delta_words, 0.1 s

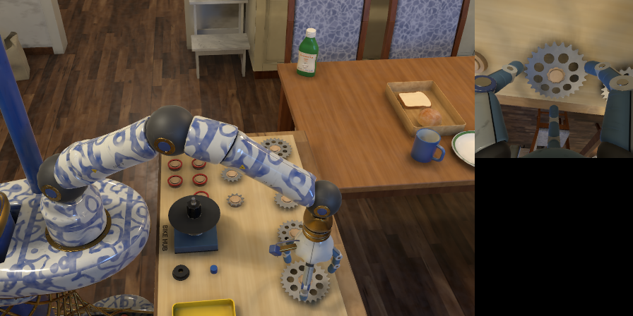R 178 937 662, 0 100 0, 26 0 97, 102, tips 0 -59 147, 51 30 147, -51 30 147. Base. Camera 995, 1 66 75, 100 -1 0

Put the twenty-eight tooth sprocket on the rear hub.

R down 6 away 1 tipaway 0 close 1t500500500i500500500m500500500 B500500500
